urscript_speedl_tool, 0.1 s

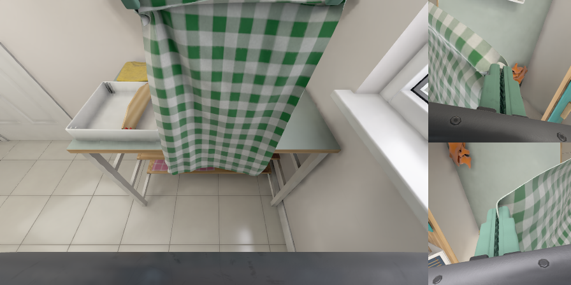R 172 48 307, -1 81 59, 0 59 -81, 2. L -119 52 305, 1 80 59, 1 -59 80, 3. Base. Head 0 52. Camera 1278, 0 79 61, 100 0 0

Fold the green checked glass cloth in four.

speedl(in_tool([-0.006, 0.126, 0.198, -0.17, -0.01, -0.04]), a=5) # right
rq_move(255) # right
speedl(in_tool([0.005, -0.128, 0.191, 0.17, 0.00, -0.01]), a=5) # left
rq_move(243) # left
set_base([0.000, 0.000, 0.00])
set_head([0.00, 0.00])
